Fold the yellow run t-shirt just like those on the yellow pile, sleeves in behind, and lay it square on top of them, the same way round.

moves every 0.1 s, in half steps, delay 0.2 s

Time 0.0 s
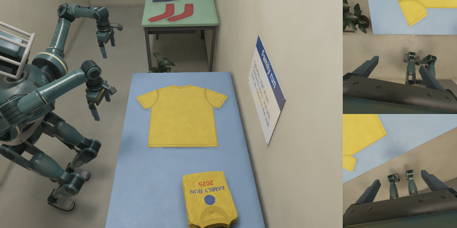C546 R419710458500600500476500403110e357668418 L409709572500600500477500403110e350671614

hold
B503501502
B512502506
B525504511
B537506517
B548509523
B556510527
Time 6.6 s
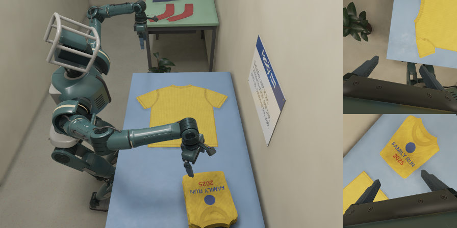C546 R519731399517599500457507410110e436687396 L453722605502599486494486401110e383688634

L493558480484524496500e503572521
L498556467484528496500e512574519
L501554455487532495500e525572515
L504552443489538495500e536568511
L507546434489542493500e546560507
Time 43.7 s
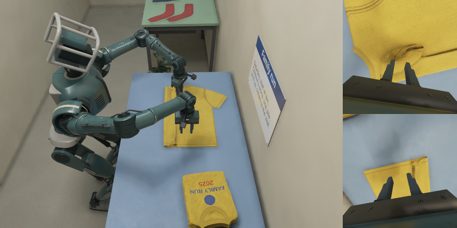C546 R512757462499600500400499501037e453691419 L504771548500600500455500411027e453707602

R513504499 L490514499500470500500
R513504499 L490514499500472500497
R512504501 L490516499500472500500
R512504501 L490516499500474500500
R513504499 L492514500500474500500
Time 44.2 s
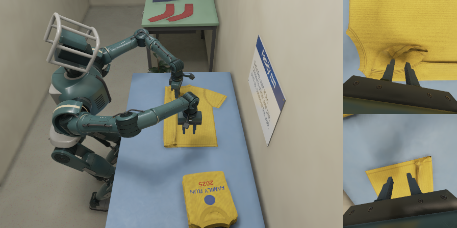C546 R516758462499600500400499501037e454693421 L501775548500600500481500402024e452707603

R513502499 L494512500500478500500
R515504500 L496514501500486500500
R514504502 L498514500
R513504499 L506510500
R513504499 L515504500
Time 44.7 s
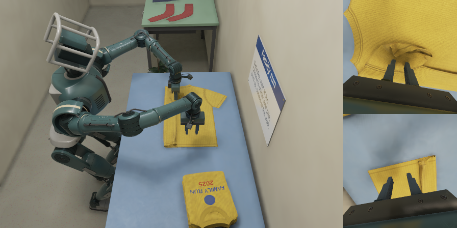C546 R519759462499600500400499501037e456695423 L500778548500600500499500400024e452709604

R513504499 L523502500
R512504501 L527500499
R512504501500500498500 L529500499
R513504499 L531500500
R513504499 L531500500
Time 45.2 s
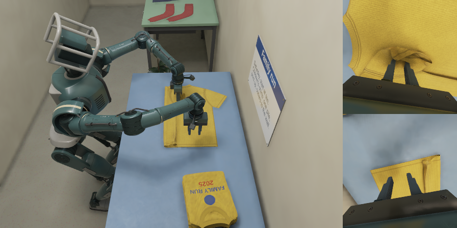C546 R522760462499600500400499501037e457696426 L504779548500600500499500400024e454710601

R513504499 L531500500
R512502501 L531500500
R510502501 L531500500e509500480
R510504501 L531500500e510498478
R511504499 L531500500
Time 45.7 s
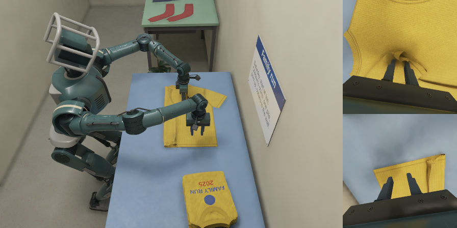C546 R525761462500600500400500501037e459698429 L513779548500600500499500400024e457711595

R511504499 L531498500
R510502501 L529496499
R510502501 L531490502
R510502501 L532486504498500500504
R508504500 L536476505500500494500
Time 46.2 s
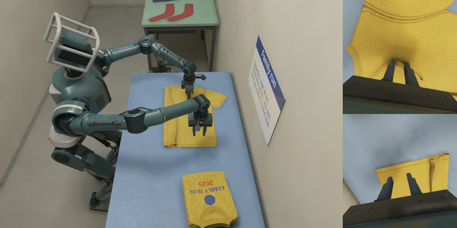C546 R528761462500600500400500501037e460700432 L520779547500600500499500400024e460712589

R508502500 L538468505501500488505
R508502500 L542458506501500482500
R508502500 L544454507500500477504
R506502500 L543452509498500475500
R506502500 L541456508500500475500e494476509
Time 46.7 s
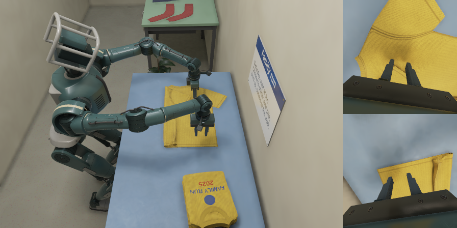C546 R530762462500600500400500501037e461702434 L530771549509600500498500400035e460709587

L537466507501500480500e495482503
R504502501 L530474504500500484500e498484500
L518486503e498496501
R502500500 Le498498501
hold
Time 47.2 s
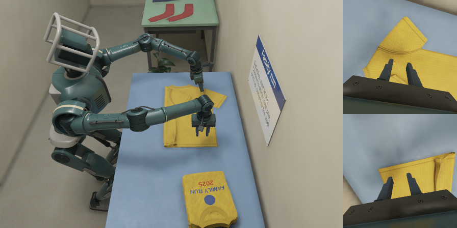C546 R532763462500600500400500501037e461703436 L540762550527596500498500400036e459705588

hold
hold
hold
B504500500
B516500500
B530500500
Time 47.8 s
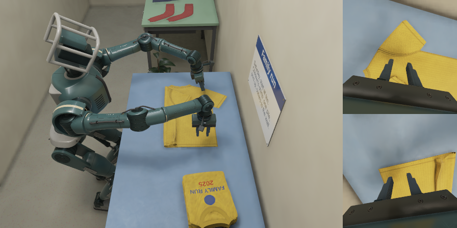C546 R532763462500600500400500501037e461703436 L540762551527596499498500400036e459705588

B536500500
B529500500
B514500500
hold
hold
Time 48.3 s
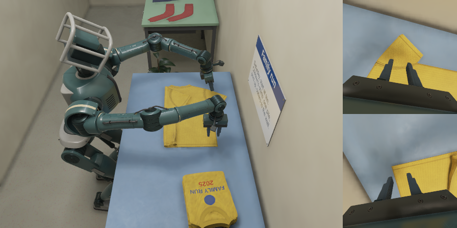C546 R546763461500600500400500501037e475703436 L554762550527596500498500400036e473705587

hold
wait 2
R500500500
R500504500 L506504500500500498500
R500510500 L513506499499500496500
R500514500 L519510499500500494500
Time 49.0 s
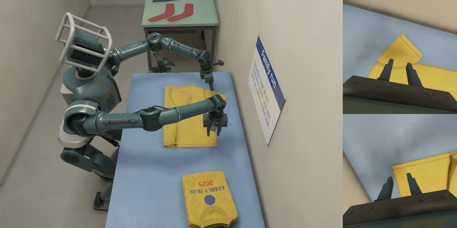C546 R545763461500600500400500501037e475703436 L553762550527596500498500400036e473705588

R500516500 L523512500500500492500
R500518500 L525516498501500490500
R500520498 L527516499501500490500
R502520499 L527518499501500490500
R502522500 L529518499499500487500
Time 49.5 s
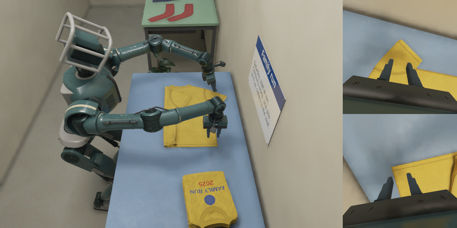C546 R545767462500600500400500501037e475705436 L559765550534594499498500400036e474708585

R501522502 L527522499499500487500
R500522500 L529522499499498487500
R500522498 L527524499501500490500
R500524498 L525524500500500492500
R502522500 L521524499500500494500
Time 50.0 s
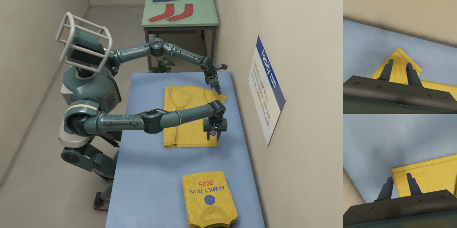C546 R545772461500600500400500501037e475708436 L566770550543590499499500400036e475713582

R502520500 L520522501
R500518500 L517522498501500496500
R500518500 L515520500501500496500
R500514500 L512518501
R502510500 L510514501500500498500
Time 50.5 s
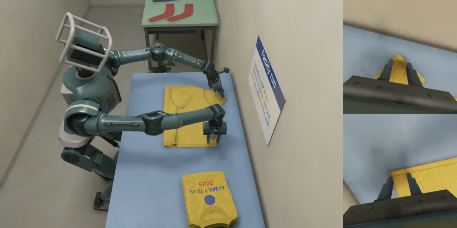C546 R546778461500600500400500501037e476711436 L571776549547588499499500400036e476718578

R502506500
L502502500
hold
hold
hold
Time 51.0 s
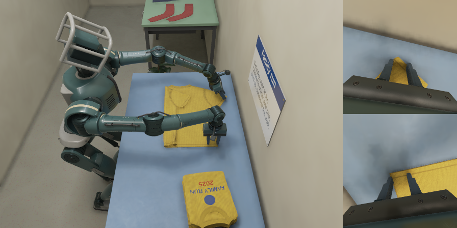C546 R546780461500600500400500501037e476712437 L573778550548588500499500400036e477719576

R498502500 L500502498
R500506500 L502504499
R500508498 L504506499
R500508500 L504506501
R500506500 L502506500
R500506500 L502506500
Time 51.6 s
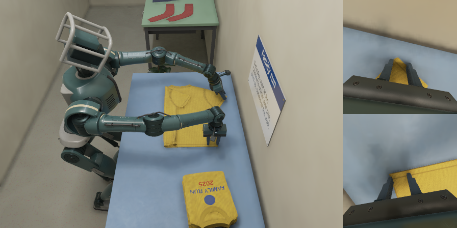C546 R546781461500600500400500501037e476713437 L574779550548588500499500400036e477720575

R500508500 L504506501
R500508500 L504506501
R500510500 L502508500
L502508500500500500500
hold
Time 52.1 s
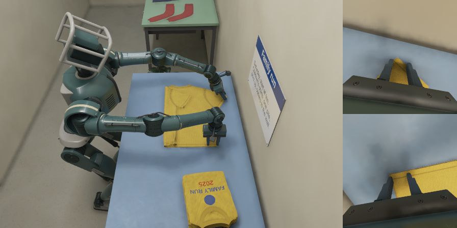C546 R546781461500600500400500501037e476713437 L574780550549587499499500400036e477721573

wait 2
R498508500500500500495 L500508500500500500495
hold
R496508501500500500492 L502508500500500502494
R496508501
R494508499500500500496 L502508500502500500496
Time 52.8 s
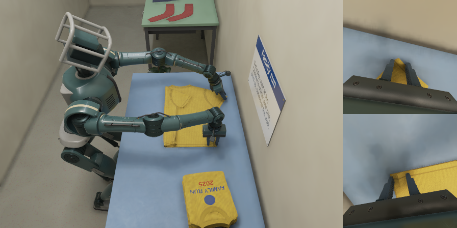C546 R545781461500600500400500501027e476713436 L574780550549587499499499400026e477721574

R494508499
R494510499500500500496 L500508500502500500495
R494508500
R494508500500500502495 L501510502500500502496
R494510500
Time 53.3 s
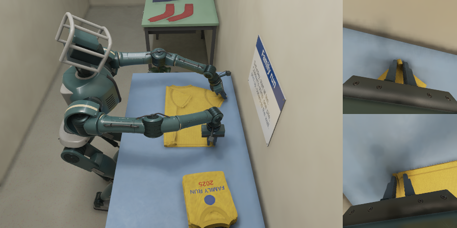C546 R544781461501600500400501501019e476712434 L575780549549587499499500400017e477721573

R494510499502500500496 L500508502502500500496
R494508499 L500510502502500500500
R494508499500500502497 L501510502501500502497
R494510500
hold
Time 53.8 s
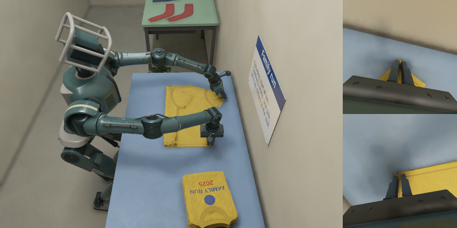C546 R543781461500600501400500501007e475711432 L575780549549587499499500400006e477721573

R496508499 L500510502500500500500
hold
hold
R500510500
hold
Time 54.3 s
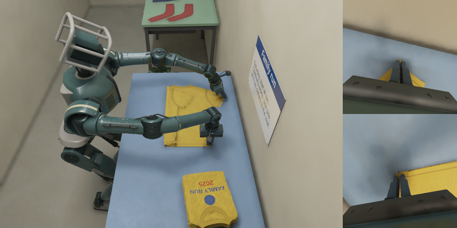C546 R542781461500600500400500501006e475710432 L575780549549587499498499400004e477721573

hold
hold
hold
hold
hold
hold
hold
hold
hold
R498508500
hold
hold
R500510500
hold
hold
hold
hold
hold
hold
hold
hold
R500508500
hold
hold
R500510500
hold
hold
hold
hold
hold
hold
hold
R500508500
hold
hold
R500510500
hold
hold
hold
hold
hold
hold
R500508500
hold
hold
R500510500
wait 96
R498508500500502500500 L496506501501500502500
R496506499500502498500 L489498501
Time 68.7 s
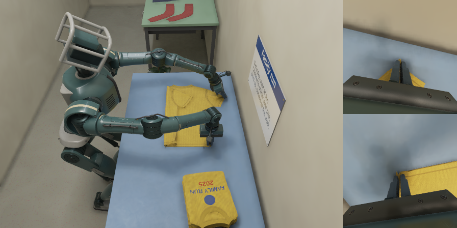C546 R542781461500600500400500501006e475711432 L575780549549587499498499400004e477721573

R496504499 L483492502501500502500
R494500499501500496500 L481484501
R494498499 L479480501
R495496497499500496500 L477476500
R496494499500500494495 L475476500
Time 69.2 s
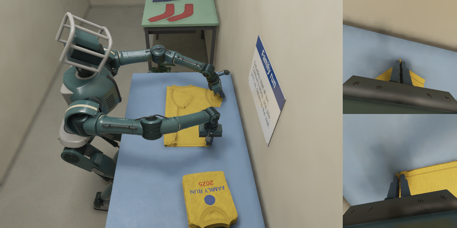C546 R541781461502600500400502502006e474709430 L571778550548588499498500400004e476719578

R494494500500502494500 L475474500
R494494500500500494500 L473472501
R494492500500500492500 L471468501500500498500
R492490498501500490500 L467466500
R492490498501500490500 L465464499500500498500
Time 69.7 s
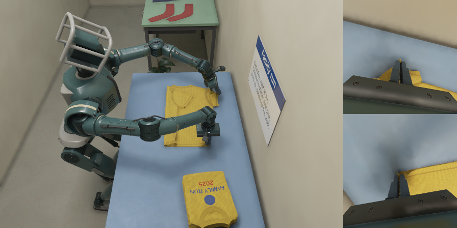C546 R539779461508600500400508502004e472705424 L564770550549587500499500400004e473712589

R492490498499500487500 L463466501500500498500e481466532
R492492500499502487500 L463468501501500496500e482468530
R492492500499502487500 L463472501499500496500
R492492500501500490500 L463476501
R490494499501500490500 L463478501499500496500
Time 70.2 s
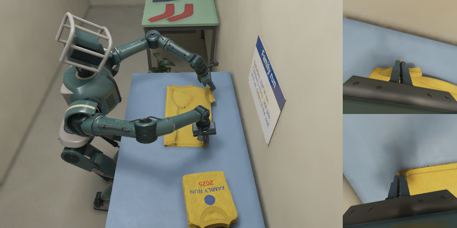C546 R537777461519598500402519502004e469701419 L554762550551586500499501400004e468705598

R490494499501500488500 L461478498
R490494499499500487500 L461480500501500496500
R490492499499500487500 L461482500501500494500
R490496499499500489500 L461488500500500494500
R490498499499500489500 L461494500499500496500
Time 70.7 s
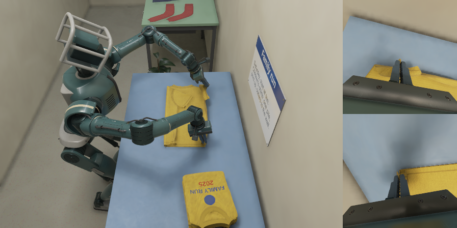C546 R535775461529596500404529502004e466697414 L544756550555584500499501400004e463702605

R492500500499500487500 L463498501499500496500e482492520
R492500500501500488500 L463504501501500496500
R490500499501500490500 L463510501501500494500
R490502499501500490500 L463516501
R490504499499500489500e494510484 L465520501499500496500
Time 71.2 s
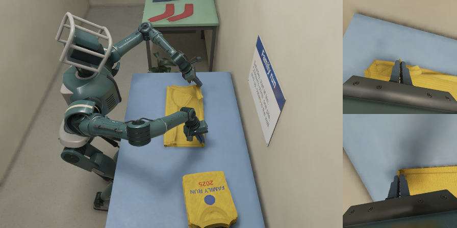C546 R532774461538592500408538502004e464695411 L535756550558581500499501400004e459701610

R492502500499500489500e496514484 L467520502499500496500
R492502500501500490500 L467522500500500494500
R494502500501500490500 L467522500
R492504498499500489500 L467524500501500496500
R492504500499500489500 L471526501501500494500
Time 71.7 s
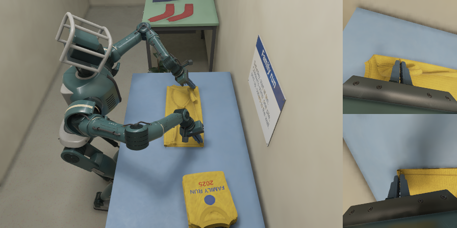C546 R530775461547588500412547502004e462696407 L525761550562578499499500400004e455704615

R492504500501500490500 L471528501500500494500
R494504500501500490500e497514489 L471530501500500494500
R494504500500500492500 L473528501
R494504500500500492500e497520487 L475528500501500496500e497510505
R494504500500500494500e499518489 L477524500501500496500e497508503
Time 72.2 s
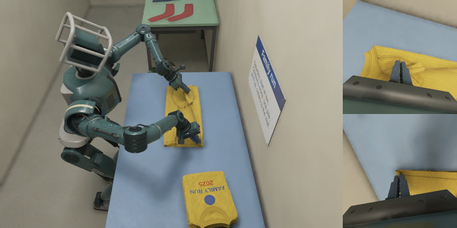C546 R528776462555584499416555502004e461698405 L517768550566575500499500400004e453708618

R494506500500500494500e498512493 L480522499499500496500e499510506
R494504500500500494500 L479518501499500496500
R494506499500500494500 L481518501
R494506499 L482516499500500498500
R496506499501500496500 L484514500500500498500
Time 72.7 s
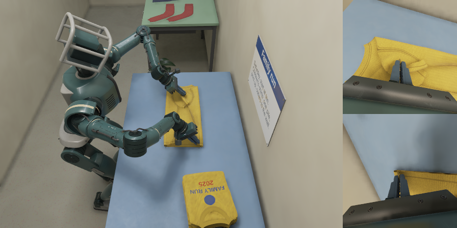C546 R526777462560580499420560501004e460701403 L512774551569572499499500400004e452711619

R496504501 L485514500500500498500
R496504501499500498500 L487512501500500498500
hold
R498502500 L496502501
hold
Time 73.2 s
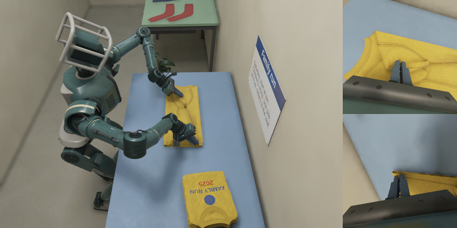C546 R525778462561579499421561501004e460702402 L508777550570571499499501400004e452713620

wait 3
R498496501 L500498500499500498500
R495494505
R493494504 L500498500
R491498502500500500510 L502498500500500500508
R494500499500500506506 L502500500500500506500
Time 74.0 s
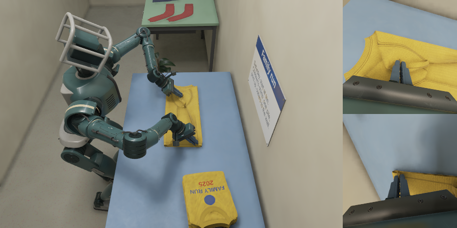C546 R524778462561579499421561501004e460701402 L508776551571571499499500400004e452713620

R496500499500500515507 L500500500501500513515
R498500501500500523500 L500500498499500518500
R496502501501500527500 L500502498500500523500
R494504500500500531500 L500504500499500527500e506476491
R492504500502500533500e510490519 L498504500500500531500
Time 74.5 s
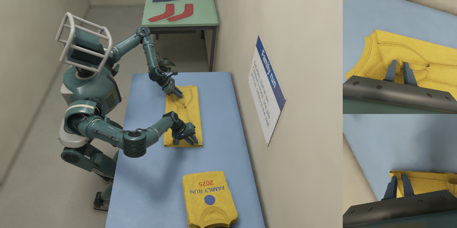C546 R523778462552586499414552502016e461700403 L508776551564577499499500400020e452711619

R489504501502500533500 L494504500500500533500
R487504503502500533500 L490504499499502535500
R483506502500500533500 L485504500499502535500
R481504501500500531500 L484504500501500535500
R477504500501500527500 L480504499500500533500
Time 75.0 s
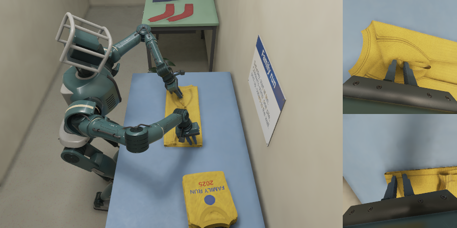C546 R520779462525597500403525502016e463699408 L507777551539592499498500400020e454706617

R477502500502500525500 L476502498501500529500
R477502500501500521500 L473502499501500527500
R477502500500500515500 L473502499500500525500
R475504500500500508500 L475504502500500523500
R475502500 L475502502501500519500
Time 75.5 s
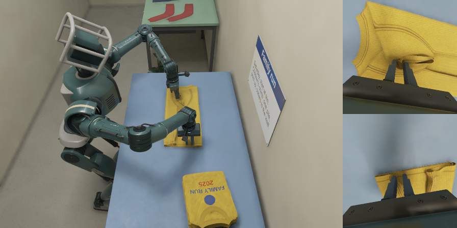C546 R515779462502600501400502502016e465701409 L501778550513599500498500400020e457706614

R477500500 L473502499500500515500
R479498501 L473502499500500508500e498494501
R479496501 L473500501
R480492499 L477498502
R482486499 L479494501
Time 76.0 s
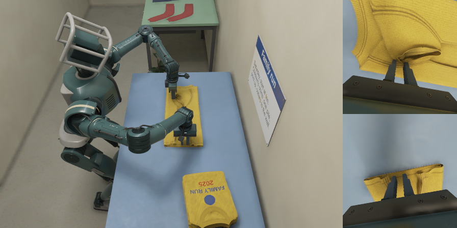C546 R509779463500600501400500502016e463700407 L494779551500600500498500400020e457705614

R482480499 L479488501500500500504
R481474501 L482478499
R481470501500500500496 L484470500500500500508
R481466501 L492458500
R480466499 L500450500500500500504
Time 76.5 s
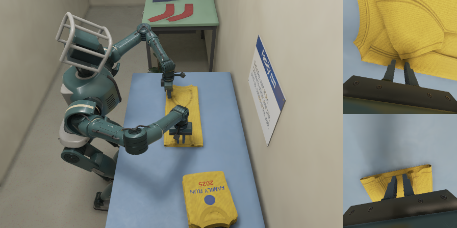C546 R504775463501600501400501502016e460697404 L489775551500600500498500400028e454704616

R480468499e487478495 L510446501
R482472499 L516444500500500500504
R484476500 L521448499e500474492
R484480500500500502500 L523452500
R487484501 L520460501
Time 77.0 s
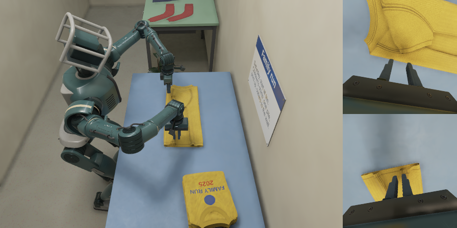C546 R499767463501600501400501502012e458693402 L490763551501600500499500400036e453700616

R492490500 L516470500
R494494500 L509482498
R498498500
hold
hold
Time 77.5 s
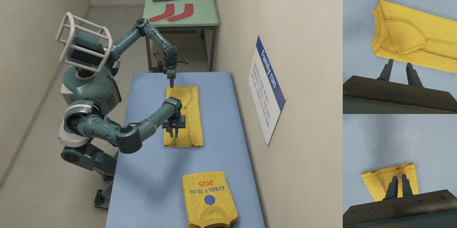C546 R496763463500600501400500502012e456692401 L495754551501600500498500400036e454696614

hold
B500504500
B500511500
B500519500
B500526500
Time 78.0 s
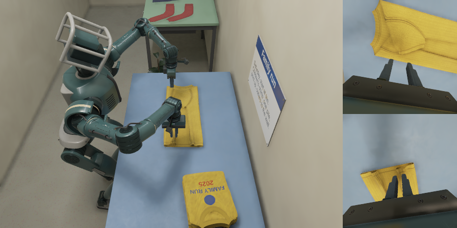C546 R496764464500600501400500502012e456692403 L495754552501600500499500400036e454696616

B500531500
B500533500
B500533501
B500532501
B500528500
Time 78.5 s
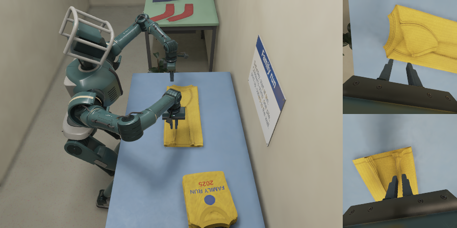C546 R497763480500600501400500502012e456692418 L495754568501600500499500400036e454696631

B500522500
B500515500
B500507500
hold
hold
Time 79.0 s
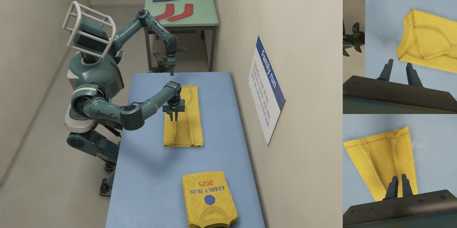C546 R497763490500600500400500502012e456692429 L495754579501600500499500400036e454696642

hold
hold
R497500512499494498503 L504502499
R495498521497488497504 L509504496
R492498531497484495500 L513506497500500498500
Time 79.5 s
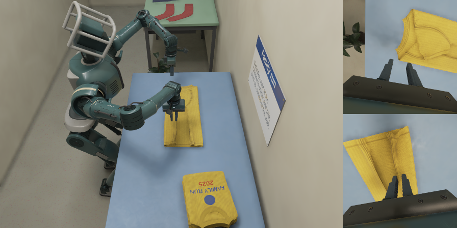C546 R496763490501600500400501500015e457691429 L495754578501600500499500400036e454696641

R493498535497482495500 L513506497
R492498539496480493500 L516506496
R491498543494478492504 L518508494499500498500
R490498547494476492500 L520508493
R490498549494474492500 L520508493500500498500
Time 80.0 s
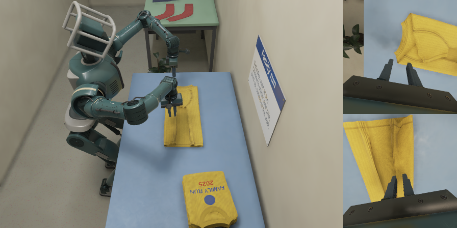C546 R495763500506600497402506483020e461689436 L499756577502600500499500400036e456697640

R489498553494472490500 L522508493500500498500
R490498555494470490504e517484548 L522510493501500496500
R492498558494470490500e515482553 L524510494499500496500
R491498560494468490500 L524510494
R493498560494468490500 L527510492500500498500
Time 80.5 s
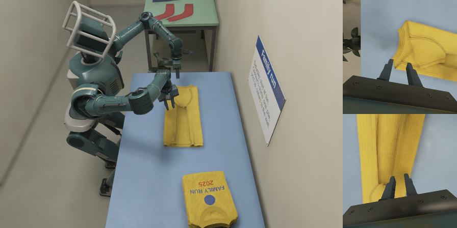C546 R492762514516599494410512459024e465686448 L505758575504600500499500400036e459698637

R492498562493466488504 L527510492501500496500
R492500562493466488500 L527512492499500496500
R492498562493466488500 L525512492499500496500
R494498563492466490500 L527510492
R495500561492466490504 L527510492501500496500
